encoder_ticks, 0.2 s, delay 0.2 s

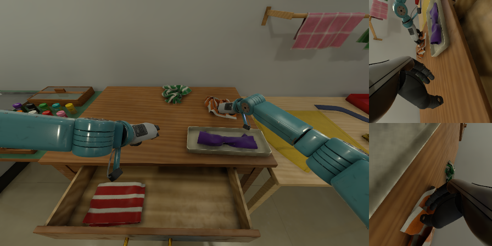R joints 74 27 -63 57 54 -38 -53, 757 -229 860, 61 -36 -70, 43 90 -9, 22, tips 15 28 124, 21 65 126, 4 65 125. L joints 111 47 -110 133 36 -63 37, 497 146 942, 47 32 -82, -57 83 0, 44, tips 15 -17 125, 21 -76 126, 4 -77 126. Torso joints 249. Base. Head 0 42. Camera 176 0 1310, 74 0 -67, 0 -100 0
2893,2351,1328,2700,2667,1619,1449,22,15,28,124,21,65,126,4,65,125,3311,2584,794,3566,2460,1326,2464,44,15,-17,125,21,-76,126,4,-77,126,249,0,0,2048,2049,2527

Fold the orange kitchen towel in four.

2896,2318,1331,2611,2719,1656,1369,22,15,28,124,21,66,126,4,65,125,3311,2584,794,3566,2460,1326,2464,44,15,-17,125,21,-76,126,4,-77,126,249,0,0,2048,2049,2527
